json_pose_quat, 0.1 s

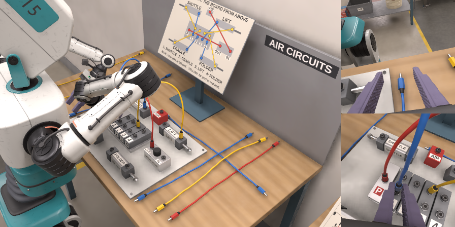R 388 78 105, 55 23 -80, 39 -92 0, 14. L 279 306 48, -78 1 -63, 2 100 0, 62. Base. Camera -70 -924 1000, 45 62 -64, 81 -59 0
{"right": {"position": [0.388, 0.078, 0.105], "rotation": [0.063, -0.930, -0.188, -0.308], "gripper": 0.014}, "left": {"position": [0.279, 0.306, 0.048], "rotation": [0.432, -0.009, -0.902, -0.002], "gripper": 0.062}, "base": [0.000, 0.000, 0.000]}

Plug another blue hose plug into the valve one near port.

{"right": {"position": [0.388, 0.078, 0.098], "gripper": 0.000}, "left": {"position": [0.279, 0.306, 0.047]}}
